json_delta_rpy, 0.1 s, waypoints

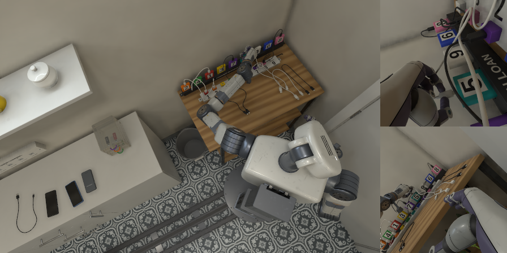R 417 -86 841, -3 100 2, 100 3 1, 96, tips 15 -12 123, 21 106 124, 4 106 125, -13 107 122, -28 104 102. L 707 402 945, 58 71 -40, -79 60 -7, 2, tips 18 -34 106, 19 -58 108, 7 -45 65, -10 -42 58, -22 -41 52. Base. Camera -201 157 2256, 23 25 -94, 42 -90 -13

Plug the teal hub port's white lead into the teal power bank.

{"right": {"position": {"x": 0.0, "y": 0.1, "z": 0.0}, "rotation": {"roll": -0.3, "pitch": -0.5, "yaw": 0.4}, "ring": {"ring_x": 0.0, "ring_y": -0.1, "ring_z": 0.0}}, "left": {"position": {"x": 0.1, "y": 0.4, "z": -0.2}, "rotation": {"roll": -0.1, "pitch": -0.5, "yaw": 1.5}, "grip": 0.00, "thumb": {"thumb_x": 1.0, "thumb_y": -5.0, "thumb_z": -2.0}, "index": {"index_x": 1.0, "index_y": 5.0, "index_z": -2.0}, "middle": {"middle_x": 0.0, "middle_y": 0.0, "middle_z": 0.1}, "ring": {"ring_x": 0.3, "ring_y": -0.8, "ring_z": -0.4}, "little": {"little_x": 0.3, "little_y": 0.0, "little_z": 0.1}}, "base": {"forward": -0.1, "left": 0.2, "turn_left": 0.0}}
